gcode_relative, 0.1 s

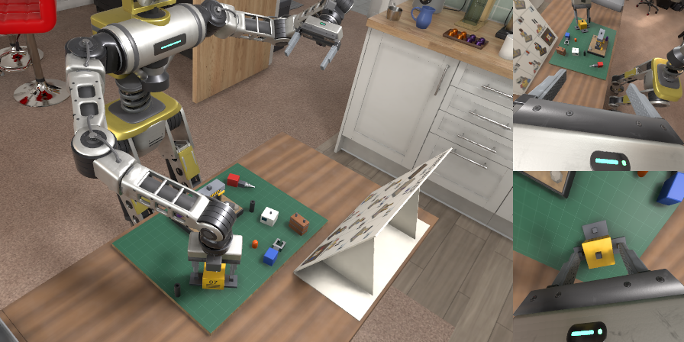R 546 -297 862, -13 17 -98, 80 60 0, 72. L 384 271 1142, 3 -80 -59, -100 -4 0, 110. Base. Camera 920 -766 1666, -41 65 -64, 79 60 10

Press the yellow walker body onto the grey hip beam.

T1 G91 G1 X0.1 Y0.1 Z-4.1
